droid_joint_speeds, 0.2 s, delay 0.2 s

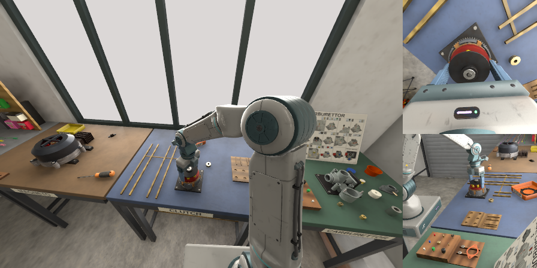R joints -2 20 36 114 -16 50 -9, 432 227 67, 0 0 -100, 82 -57 0, 90. Torso joints 392. Base. Camera 11 153 618, 80 3 -60, 4 -100 0

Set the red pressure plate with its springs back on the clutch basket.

[0.00, 0.00, 0.00, 0.01, 0.00, -0.01, 0.00, 0.22, 0.000, 0.000, 0.000, 0.00]
